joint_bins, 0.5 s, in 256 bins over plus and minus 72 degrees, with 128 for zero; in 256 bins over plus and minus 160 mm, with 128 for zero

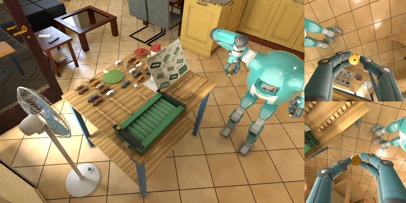R joints 155 80 -85 104 126 -107 -90, 427 -210 290, 1 0 -100, -88 47 -1, 17, tips 0 -17 145, 12 17 146, -12 16 146. L joints 150 84 -88 112 -58 100 90, 426 220 228, -1 0 -100, 88 47 -1, 17, tips 0 17 145, 12 -16 146, -12 -18 146. Torso joints 339. Base. Camera 1512 129 1122, -48 -47 -74, -70 71 0

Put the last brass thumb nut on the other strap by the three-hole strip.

128 128 128 128 128 128 128 4 128 128 128 128 128 128 128 128 128 128 128 128 128 128 128 128 5 128 128 128 128 128 128 128 128 128 128 214 186 98
